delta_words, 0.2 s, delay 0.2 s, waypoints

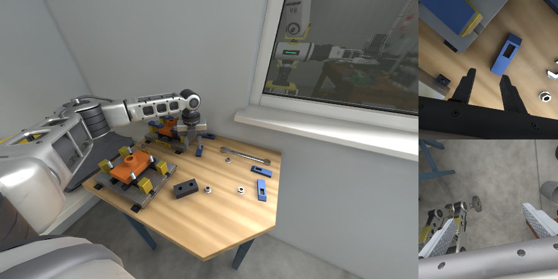R 477 251 -60, 0 100 0, 87 0 -50, 110. L -69 396 464, 0 100 -1, 100 1 9, 41. Base. Camera 457, 0 61 79, 100 0 0

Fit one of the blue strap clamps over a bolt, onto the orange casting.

R left 1 L right 22 down 16 away 24 cw 12 B500500500
